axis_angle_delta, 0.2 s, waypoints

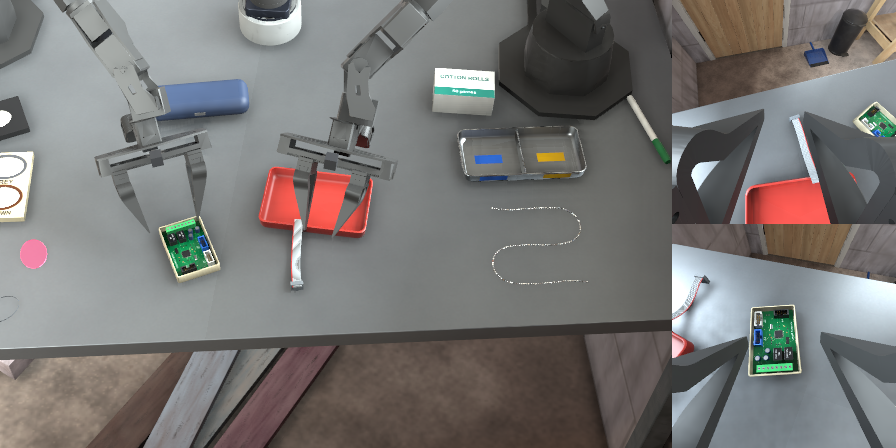R 442 -79 56, 61 29 -74, 44 -90 1, 66. L 471 127 103, 69 -16 -70, -21 -98 1, 36. Camera 1310 207 1232, -60 -4 -80, -9 100 1

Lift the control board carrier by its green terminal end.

right position: 0.1 -0.1 -0.5; rotation: -0.85 -0.43 -0.31 0.5
left position: 1.2 -1.3 -1.7; rotation: 0.20 0.67 0.71 11.2
